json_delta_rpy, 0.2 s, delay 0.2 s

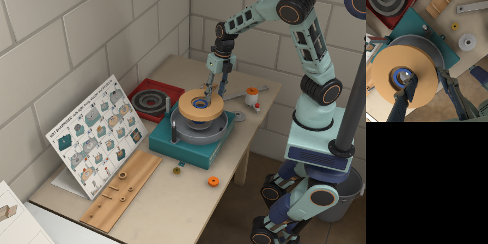R 420 -39 995, 9 10 -99, -60 -79 -14, 52. Base. Camera 90 1328 2032, 25 -72 -64, -95 -33 1

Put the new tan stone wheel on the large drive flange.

{"arm": {"position": {"x": 1.4, "y": 0.3, "z": -5.1}, "rotation": {"roll": 0.5, "pitch": -0.7, "yaw": 0.0}, "grip": 0.31}}
